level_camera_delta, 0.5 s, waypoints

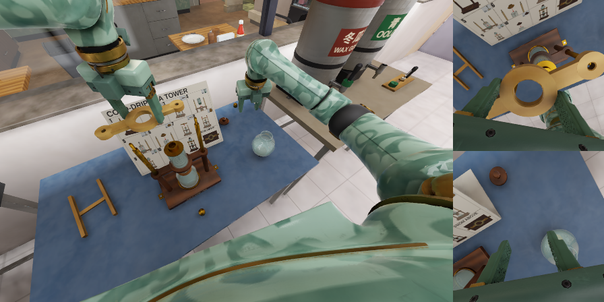R 88 399 482, -3 98 19, 98 -1 20, 55. L -205 254 279, -1 100 0, 99 1 -13, 79. Base. Camera 637, 0 83 56, 100 0 0

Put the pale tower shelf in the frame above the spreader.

R500500500 L542516494500502499490 B500500500
